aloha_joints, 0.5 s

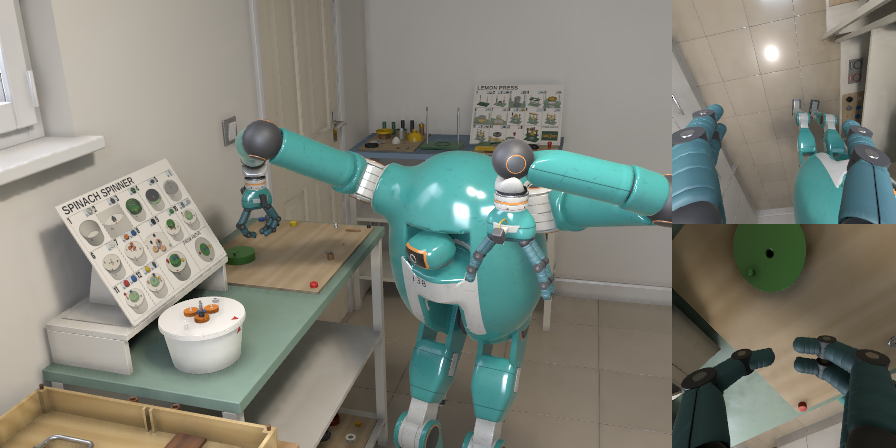R joints 135 47 100 127 71 67 -121, 127 -560 107, 1 -3 -100, -94 35 -1, 18, tips 0 -18 130, 12 17 130, -12 17 130. L joints 109 87 -57 117 -64 105 -28, 391 260 234, 0 0 -100, 0 -100 0, 126, tips 0 75 145, 12 -74 147, -12 -74 147. Torso joints 432. Base. Camera 1535 647 775, -78 -52 -33, -54 84 -5
[1.907, 1.511, -0.986, 2.048, -1.116, 1.840, -0.493, 1.00, 0.000, 0.075, 0.145, 0.012, -0.074, 0.147, -0.012, -0.074, 0.147, 2.353, 0.817, 1.746, 2.214, 1.242, 1.175, -2.107, 0.14, 0.000, -0.018, 0.130, 0.012, 0.017, 0.130, -0.012, 0.017, 0.130, 0.432, 0.000, 0.000, 0.000]

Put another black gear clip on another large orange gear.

[1.907, 1.510, -0.987, 2.048, -1.116, 1.841, -0.493, 1.00, 0.000, 0.075, 0.145, 0.012, -0.074, 0.147, -0.012, -0.074, 0.147, 2.339, 1.230, 1.706, 1.987, 1.238, 1.123, -2.380, 0.14, 0.000, -0.018, 0.129, 0.012, 0.017, 0.130, -0.012, 0.017, 0.130, 0.432, 0.000, 0.000, 0.000]
